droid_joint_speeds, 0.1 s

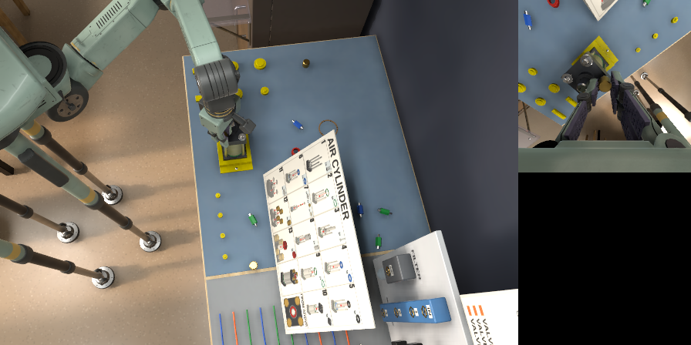R joints -4 107 68 112 66 103 -38, 461 -339 1001, 0 0 -100, -97 -25 0, 20. Torso joints 618. Base. Camera 224 -694 1938, 24 23 -95, 74 -68 2

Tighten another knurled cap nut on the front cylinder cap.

[0.03, -0.08, -0.03, 0.01, 0.06, 0.05, 2.18, 0.89, 0.007, 0.000, 0.000, 0.00]
